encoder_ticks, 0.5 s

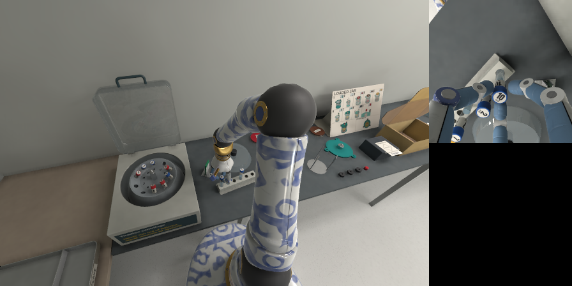R joints 23 23 22 124 -15 36 -9, 430 -26 106, 0 0 -100, 95 32 0, 23, tips 0 -19 147, 17 10 146, -17 10 147. Torso joints 583. Base. Camera 18 128 770, 68 -20 -71, -28 -96 0
2308,2310,2296,3457,1879,2454,1945,23,0,-19,147,17,10,146,-17,10,147,583,0,0,2048

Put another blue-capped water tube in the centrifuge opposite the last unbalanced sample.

2308,2310,2296,3457,1879,2454,1945,2,0,-12,146,11,6,145,-10,6,145,583,0,0,2048
